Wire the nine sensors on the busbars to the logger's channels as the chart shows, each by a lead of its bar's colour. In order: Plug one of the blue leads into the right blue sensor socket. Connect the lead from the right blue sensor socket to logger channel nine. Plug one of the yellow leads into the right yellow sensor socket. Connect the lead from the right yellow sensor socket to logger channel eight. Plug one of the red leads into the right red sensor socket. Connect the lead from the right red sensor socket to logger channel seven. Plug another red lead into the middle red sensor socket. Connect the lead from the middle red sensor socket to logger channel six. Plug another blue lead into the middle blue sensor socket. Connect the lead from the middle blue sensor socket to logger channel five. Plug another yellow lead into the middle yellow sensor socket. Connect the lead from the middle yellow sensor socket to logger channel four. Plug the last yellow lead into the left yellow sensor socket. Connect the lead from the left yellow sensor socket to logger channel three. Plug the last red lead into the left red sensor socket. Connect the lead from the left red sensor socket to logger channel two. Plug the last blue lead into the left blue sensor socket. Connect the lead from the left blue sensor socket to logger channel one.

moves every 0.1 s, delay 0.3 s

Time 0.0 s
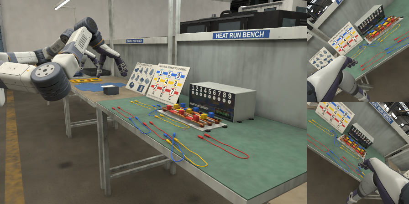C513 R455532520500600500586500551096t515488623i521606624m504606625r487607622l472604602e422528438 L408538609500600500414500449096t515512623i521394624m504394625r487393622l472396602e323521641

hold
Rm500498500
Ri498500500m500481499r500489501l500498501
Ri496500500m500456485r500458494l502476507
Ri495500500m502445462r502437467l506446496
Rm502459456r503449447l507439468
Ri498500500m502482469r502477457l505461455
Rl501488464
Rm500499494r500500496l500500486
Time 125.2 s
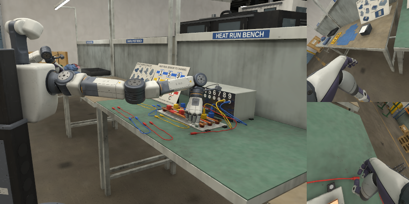C513 R555597528497597525484524404006t518532607i518562607m506543574r490541566l479539559e481553518 L332562680500600500484500401096t515512623i521394624m504394625r487393622l472396602e254546636

R496498498515460503500
R496497497514459501500
R496497497513458500500
R496497496512458498500
R496497495512458497500
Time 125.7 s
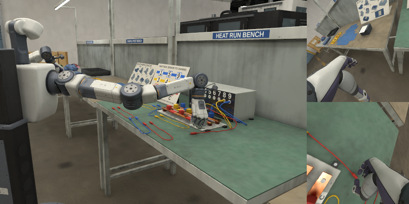C513 R553596528465586538544551426006t518532607i518562607m506543574r490541566l479539559e478557511 L332562680500600500484500401096t515512623i521394624m504394625r487393622l472396602e254546636

R497498494511458495500
R498499494510458493500
R499500494509459492500
R499501495508460491500
R501501496508460490500
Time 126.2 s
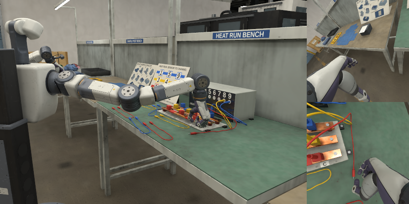C513 R550594525446582521581557487006t518532607i518562607m506543574r490541566l479539559e476557507 L332562680500600500484500401096t515512623i521394624m504394625r487393622l472396602e254546636

R501502496508461489500
R503503498507462487500
R504504498507463486500
R504503499506464486500
R505503501506465486500
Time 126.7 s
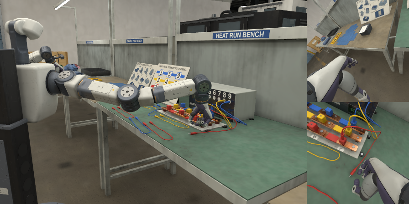C513 R551595522455589497575540553006t518532607i518562607m506543574r490541566l479539559e476558507 L332562680500600500484500401096t515512623i521394624m504394625r487393622l472396602e254546636

R506504502506466485500
R506504503506468485500
R506503504506470485500
R506502505506471485500
R506502505506473485500
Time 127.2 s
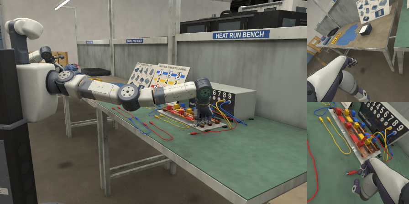C513 R555597522485598488535517592006t518532607i518562607m506543574r490541566l479539559e477557509 L332562680500600500484500401096t515512623i521394624m504394625r487393622l472396602e254546636

R505501506506475485500
R504500506506478486500
R504500505505480487500
R503500504504485491500
hold
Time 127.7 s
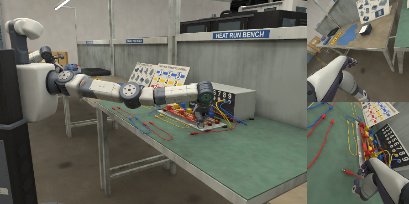C513 R559598525515599499490502599006t518532607i518562607m506543574r490541566l479539559e479555512 L332562680500600500484500401096t515512623i521394624m504394625r487393622l472396602e254546636

R500500501500498499500
hold
hold
hold
R499501500
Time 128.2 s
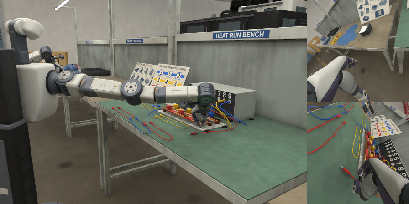C513 R560598527525596507473500596006t518532607i518562607m506543574r490541566l479539559e480553515 L332562680500600500484500401096t515512623i521394624m504394625r487393622l472396602e254546636

R494507501
R489515503
R487520504500501500500
R490520505
R494517503
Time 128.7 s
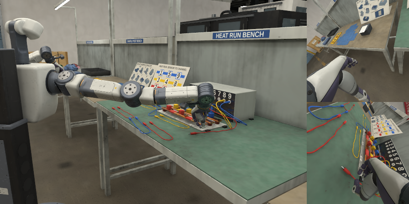C513 R559600527525597506474501596006t518532607i518562607m506543574r490541566l479539559e477561510 L332562680500600500484500401096t515512623i521394624m504394625r487393622l472396602e254546636

R498513501
R499508500
hold
hold
Ri499501501
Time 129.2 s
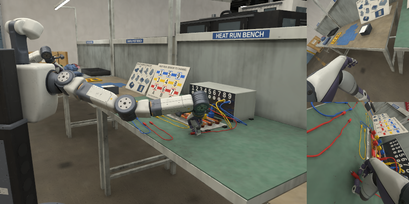C513 R555608528526596506474501597006t518532606i518562607m506543574r490541566l479539559e473569506 L332562680500600500484500401096t515512623i521394624m504394625r487393622l472396602e254546636

hold
Rt500505500i500496501
R501502499500500500500
R501502499
Rt500498499i500499500
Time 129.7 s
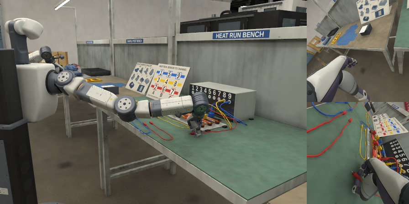C513 R555608528526596507474500597005t517532606i518561607m506543574r490541566l479539559e473569506 L332562680500600500484500401096t515512623i521394624m504394625r487393622l472396602e254546636

Rt500501498i500498499m500500499r500500499
Rt501504497i501496498m500500497r500500497l500500497
Rl501500497
Ri501496499m500500497r500500497
Rm500500497r500500497l501501498
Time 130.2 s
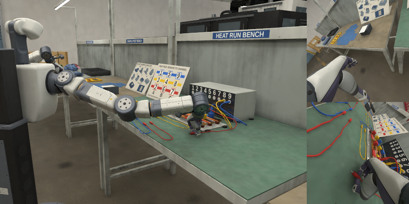C513 R555608529526596507474500597002t517534606i518559607m506543574r490541566l479539559e473569506 L332562680500600500484500401096t515512623i521394624m504394625r487393622l472396602e254546636

Rt500504499m500500497l500500498
Ri500496499m500500497r500500497l500500498
R500500499i500495498m500500497r500500497l500500498
R500493499501503502500
R501486499502508505500m500500497r500501497l500501498
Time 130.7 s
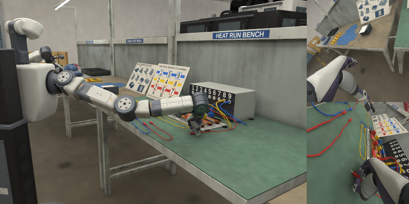C513 R555608529526596507474500597000t518536605i519558607m507544569r490540561l479540555e473569506 L332562680500600500484500401096t515512623i521394624m504394625r487393622l472396602e254546636

R501484499503514508500t500502499i500498499m500501498
R502487499504519511500m500501500r499502500l500501500e502498503
R502490498505521513500l500500501
R503491498506522513500m500500502r500500502l500500502
R504493496506522512500m500499502
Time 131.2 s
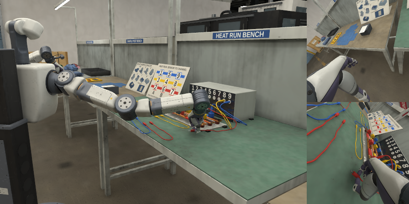C513 R555604528518598507488495599001t518535606i518558607m507544564r490541557l479541552e474567506 L332562680500600500484500401096t515512623i521394624m504394625r487393622l472396602e254546636

R505494495506521512500
R506496495505521513500
R506497495505521513500
R506500494505521512500
R506503494505522512500
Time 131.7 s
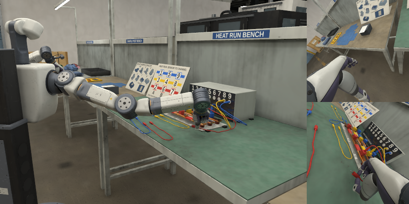C513 R556600526499599514529487595001t517535606i518558607m507544567r490541559l478541554e475565507 L332562680500600500484500401096t515512623i521394624m504394625r487393622l472396602e254546636

R505506494505522513500
R505507495506522513500
R504508496506521512500
R503510497505520512500
R501511498504518511500
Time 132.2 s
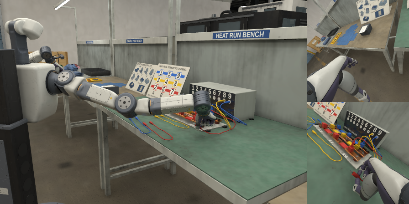C513 R558601524484595526565490575001t517535606i518558607m507543567r490541559l478541554e474566506 L332562680500600500484500401096t515512623i521394624m504394625r487393622l472396602e254546636

R501511499504516509500
R500513499
R500514499501503501500t501502500m500500501r500500501
R500510500
hold
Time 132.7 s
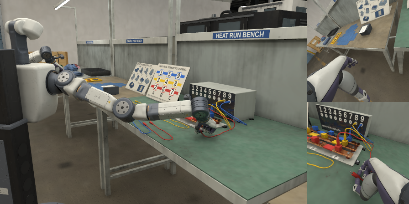C513 R559605524477589541587499550000t517535606i518558607m507543567r490541559l478541554e471572504 L332562680500600500484500401096t515512623i521394624m504394625r487393622l472396602e254546636

R500502500
R500502500500500501500i500497499m500501499r500500499
Rt500503499
Rt500504499m500501498r500501498l500500499
Rt500505498i501496499m500500497r500501498l500501498
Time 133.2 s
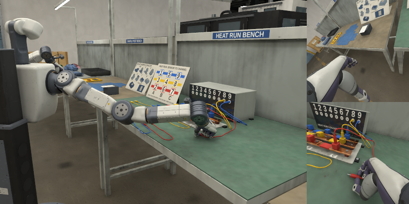C513 R559608524478588541587499549000t518535606i519557607m507543568r490541560l478541554e471573505 L332562680500600500484500401096t515512623i521394624m504394625r487393622l472396602e254546636

Ri501495498m500500497r499501498
Rr499501498l500501498
R501492501499501501500
R502474503497503502500m500501499
R503456509494508504500i500496498r500500499
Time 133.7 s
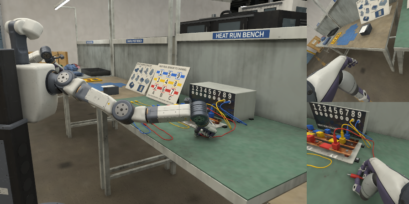C513 R559608524477588541587500549000t518535606i519557607m507544564r490542557l478542552e471573505 L332562680500600500484500401096t515512623i521394624m504394625r487393622l472396602e254546636

R505446517489516508500t500503499i500498499
R507446522486522510500i500497499m500499501r500500501l501499501
R509450526484525508500t501504498i501496498
R509458527485527506500
R510465529485528502500t501505497i501495497r500500499
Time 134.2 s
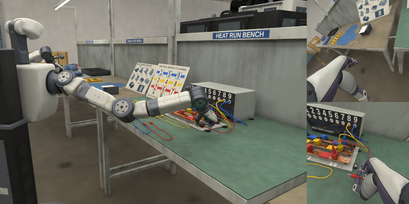C513 R561591528476591535593512534001t518535606i518557608m507545563r490543556l478542551e473566504 L332562680500600500484500401096t515512623i521394624m504394625r487393622l472396602e254546636

R511471532486528499500m500501499l500501499
R511477535487528495500
R512484538488527491500t500505498
R513490540489527488500
R513496540491525485500
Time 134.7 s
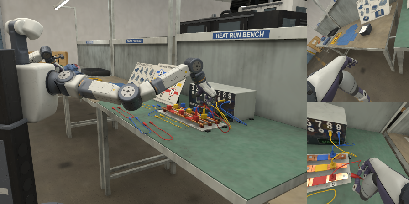C513 R566573541483596521597520487000t518536606i518557608m507544564r490543557l478541552e478555510 L332562680500600500484500401096t515512623i521394624m504394625r487393622l472396602e254546636

R513498541493524481500
R514500542495521477500
R514502543496518474500r500501499
R515504544499514473500t500503499i501497499r500501500
R516506546501510471500t499502499m500499502r500500502l501499501
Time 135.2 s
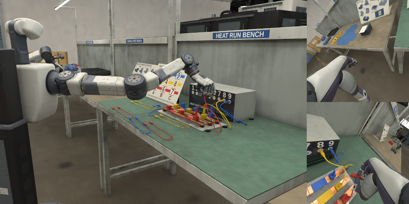C513 R574568562517598504579489440000t518536606i518557608m507545563r490543556l478542551e483545527 L332562680500600500484500401096t515512623i521394624m504394625r487393622l472396602e254546636

R518512544504506471500m500499503r500499503l501499502
R519521539506502474500m500499503l501499503e498502538
R519527528506500480500i500497498m500500502r500499502e498505535
R517527517504499487500t501503499e497508530
R511521508502499493500t501504499i500496498r500500499l500500499e497508521
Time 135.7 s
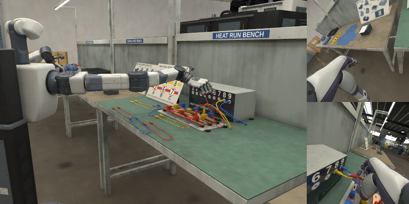C513 R583570583558581497554459427000t517535606i519557608m507544565r490543558l479541552e484543542 L332562680500600500484500401096t515512623i521394624m504394625r487393622l472396602e254546636

Rt501505498m500500499
R501502500i501495498m500500498r500501498l500501498
R500500499t500503498i501497498
Rt500502499m499500500l501500500
Rm500500502r500499501l500499501
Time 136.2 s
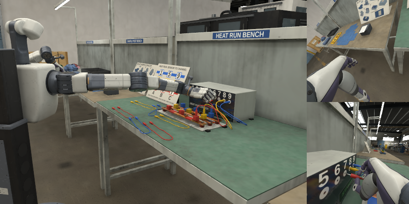C513 R590581592574567502545452425000t518536606i518557608m507544566r490542558l478541553e482546555 L332562680500600500484500401096t515512623i521394624m504394625r487393622l472396602e254546636

Rr500499502l500499502
Rm500500502
hold
Rt500503499
R503501500500502501500t500504498i500496498m500500499
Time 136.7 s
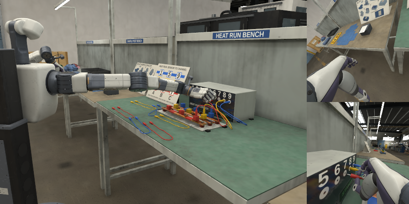C513 R590581592574567502545453425001t517535606i519557608m506544567r490542560l478540554e482546555 L332562680500600500484500401096t515512623i521394624m504394625r487393622l472396602e254546636

R506502499499504502500r500500499l501500499
R508503499498504503500t501504498m500500498r500500498
R507503499499504503500r500501498
hold
hold
Rm500500499l500501499
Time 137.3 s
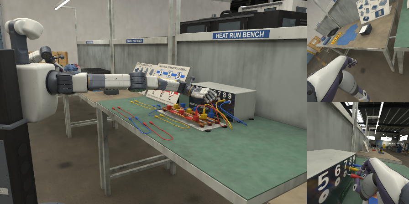C513 R593582591572570498543453423000t518535606i518557608m506544566r490542558l479540553e480549565 L332562680500600500484500401096t515512623i521394624m504394625r487393622l472396602e254546636

hold
R500500500499500500500
hold
hold
R500500501
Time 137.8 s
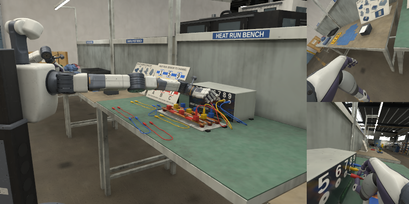C513 R593582591571570497543453422000t518535606i518557608m506544564r490543558l479541552e479550567 L332562680500600500484500401096t515512623i521394624m504394625r487393622l472396602e254546636

R500501502
R501501502
R502500502
R503499502
R502499502e487513527
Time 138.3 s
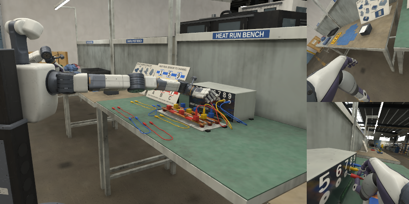C513 R593582591571570496543453423000t518535606i518557608m506544564r490543558l479541552e478550569 L332562680500600500484500401096t515512623i521394624m504394625r487393622l472396602e254546636

Re489511522
hold
R500499501r500500499e502497497
R499499501e506494490
R499498502e505494491
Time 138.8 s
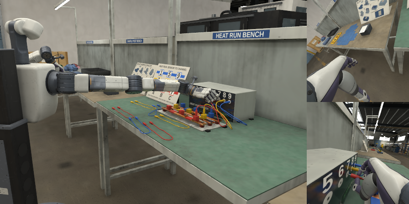C513 R594582592571570496543453423000t518535606i518557608m506544564r490543558l479541552e474554577 L332562680500600500484500401096t515512623i521394624m504394625r487393622l472396602e254546636

R499497502e502498498
R499497502e500500502
R499498502e500500503
R500499501e500500502
Re501501501
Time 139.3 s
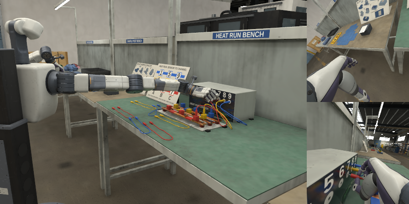C513 R594581593571570496543453423000t518535606i518557608m506544564r490543557l479541552e476552575 L332562680500600500484500401096t515512623i521394624m504394625r487393622l472396602e254545636

hold
hold
hold
R501500501501499498500t500507497i501494497m500500501r500500501l500500501
R503501503503497494500t501511494i502490494
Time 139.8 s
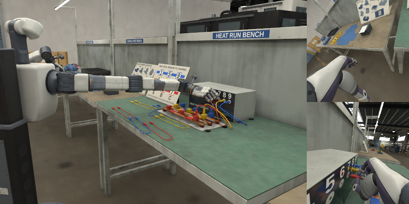C513 R594580593571570496543453423000t518535606i518557608m506544564r490543557l479541552e475553575 L332562680500600500484500401096t515512623i521394624m504394625r487393622l472396602e254545636

R504501504505495492500t502514492i503487492m500501499r499500500l500500499
R505502505505494491500t503516490i504485490r499500499
R504502505506494491500t503519489i504482488r500501498
R504502505507493491500t504521487i505480486m500500499
R504502505508494494500t504523485i505478484
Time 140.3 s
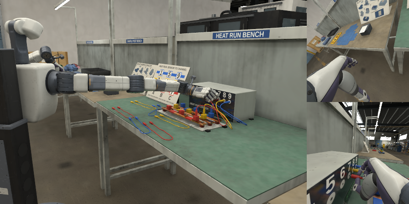C513 R595580594577564503542453422000t517536606i518557608m506545564r490542558l478541552e479552566 L332562680500600500484500401096t515512623i521394624m504394625r487393622l472396602e254545636

R505502505507497499500t505523484i506477483
R504502506506499502500
R504501506506499503500
R505502505506499504500
R504502505506499504500
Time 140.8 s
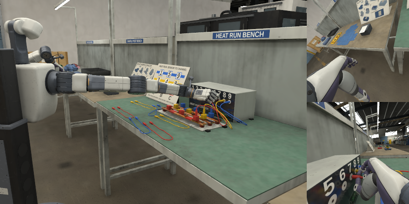C513 R596580595582556515543458420000t515537605i518558608m506545563r490543556l478541551e481552560 L332562680500600500484500401096t515512623i521394624m504394625r487393622l472396602e254545636

R503502505505500503500
R503501505504500503500
R503501505503499502500
R503501505502499501500
R504501505501499501500
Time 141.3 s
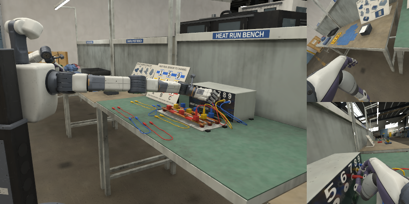C513 R597580596579558520545468417000t515537605i518558609m506545563r490543556l478541551e481551561 L332562680500600500484500401096t515512623i521394624m504394625r487393622l472396602e254545636

hold
R503502505
hold
hold
R501502501500500500500
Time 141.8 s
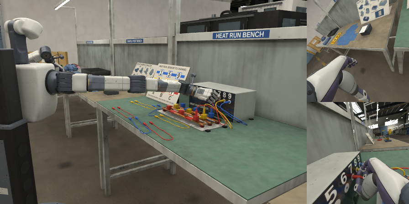C513 R597580596578559522546471416000t515537605i518558609m506545563r490543556l478541551e481551561 L332562680500600500484500401096t515512623i521394624m504394625r487393622l472396602e254545636

R501502501500499500500
Re501505498
R502501502
Re498509503
hold
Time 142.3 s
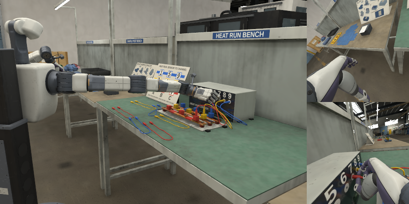C513 R597580596578559522546471416000t515537605i518558609m506545563r490543556l478541551e481551559 L332562680500600500484500401096t515512623i521394624m504394625r487393622l472396602e254546636

Re498510503
hold
Re498511504
hold
Re498509504
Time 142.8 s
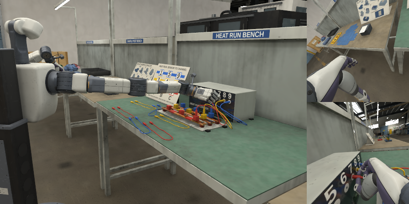C513 R597580596578559522546471416000t515537605i518558609m506545563r490543556l478541551e481555559 L332562680500600500484500401096t515512623i521394624m504394625r487393622l472396602e253545636

hold
Re497509505
hold
Re497509507
hold
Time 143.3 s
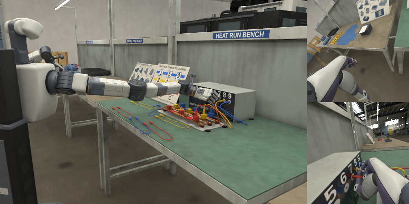C513 R597580596578559522546471416000t515537605i518558609m506545563r490543556l478541551e480559559 L332562680500600500484500401096t515512623i521394624m504394625r487393622l472396602e254545636

Re496509507
Re496509508
Re496508509
Re496506509
Re496506509
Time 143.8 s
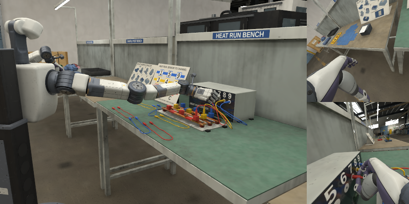C513 R597580596578559522546471416000t515537605i518558609m506545563r490543556l478541551e479564561 L332562680500600500484500401096t515512623i521394624m504394625r487393622l472396602e254546636

Re496505510
Re496505510
R501501501t506523485
R499501501t505515491i504484488m500499503r500498502l500499501e497507502
R498500501t503503499i501496496m500500506r500496505l500499503
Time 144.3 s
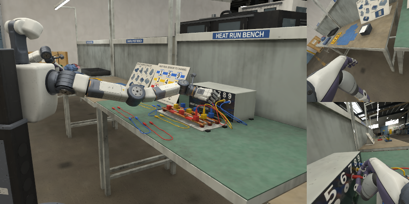C513 R597580596578559522546471416000t515537605i518558609m506545563r490543556l478541551e477567565 L332562680500600500484500401096t515512623i521394624m504394625r487393622l472396602e254545636

Rt502495502i500504499m500499510r500498508l500499505
Rt502494502r500499508l501499505
Rt501494501i500504499r500500506l501499502
R497499499500500501500t500497500m500500502r500500504l500500502
R487492496500499501500t500500499i499500500r499500504l500500502
